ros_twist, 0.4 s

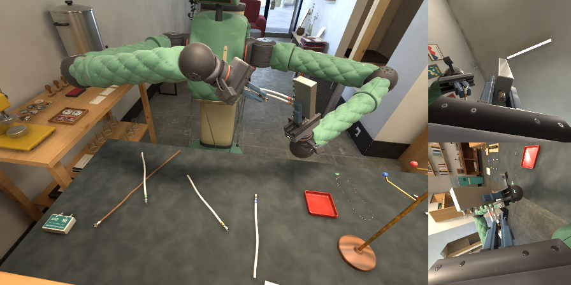R 683 200 1130, -29 82 -49, 27 -42 -87, 7. L 683 323 1120, 18 -32 93, -59 72 36, 22. Camera 1231 133 1407, -75 -8 -65, -14 99 3

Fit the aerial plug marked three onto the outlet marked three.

right_twist: {linear: {x: -0.070, y: 0.132, z: 0.019}, angular: {x: 0.15, y: -0.01, z: 0.19}}
right_gripper: {position: 0.000}
left_twist: {linear: {x: 0.000, y: 0.001, z: 0.000}, angular: {x: 0.00, y: 0.00, z: 0.00}}
left_gripper: {position: 0.000}
